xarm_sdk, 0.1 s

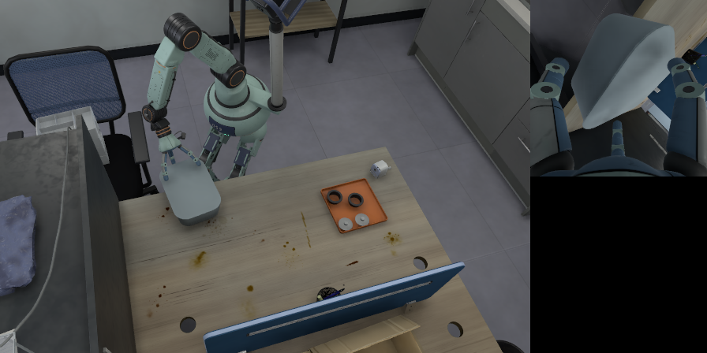R 404 34 833, 34 63 -70, 35 61 71, 142, tips 0 -82 147, 70 40 147, -71 38 147. Base. Camera 1167 743 2262, -52 -23 -82, -47 88 6
arm.set_servo_cartesian([403.7, 34.1, 833.0, 134.6, -0.5, 151.1])
arm.set_gripper_position(850)
arm.move_thumb(0.0, -81.9, 146.6)
arm.move_index(70.4, 40.3, 147.2)
arm.move_middle(-71.3, 38.2, 147.0)
base.move(0.0, 0.0, 0.0)

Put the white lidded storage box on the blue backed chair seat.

arm.set_servo_cartesian([403.8, 34.0, 832.6, 134.7, -0.5, 151.1])
arm.move_thumb(0.0, -81.8, 146.7)
arm.move_index(70.8, 40.4, 147.0)
arm.move_middle(-71.3, 40.3, 146.7)
base.move(-0.1, 0.1, 0.0)
